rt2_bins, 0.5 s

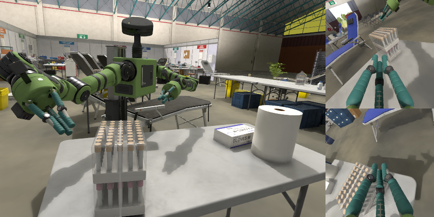R 351 -787 260, 86 -12 -50, -13 -99 0, 13. L 380 -330 249, 6 -98 -17, -99 -8 11, 12. Camera 691 -1058 412, -38 89 -25, 91 40 5

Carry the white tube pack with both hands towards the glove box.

0 128 128 88 128 128 128 224 128 128 89 128 128 128 224
